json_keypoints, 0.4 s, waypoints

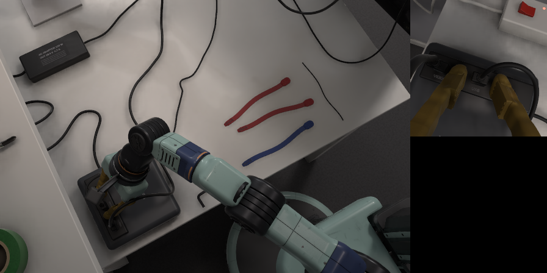R 379 -336 80, 60 13 -79, 11 -99 -8, 29. Camera 252 -177 895, -13 -22 -97, -88 48 1
{"arm": {"points": [306.5, -352.2, 174.6, 376.1, -312.1, 82.2, 381.5, -360.4, 78.2]}}

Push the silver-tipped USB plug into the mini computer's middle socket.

{"arm": {"points": [263.2, -361.8, 242.5, 332.9, -321.8, 150.1, 338.2, -370.0, 146.1]}}
